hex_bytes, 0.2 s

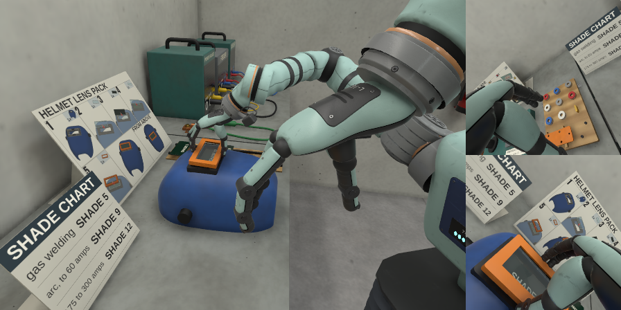R -52 332 631, -6 100 4, -98 -7 16, 61, tips 13 2 105, 17 75 105, 3 76 105. L 64 160 200, 0 100 0, 98 0 19, 81, tips 13 10 103, 18 -89 104, 3 -90 105. Base. Camera 497, 1 48 88, 100 -3 0

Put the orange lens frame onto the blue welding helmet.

7F380381485A82D8046D9800800800800800800800800800800800800800800800000800800800800800800800800800800800800
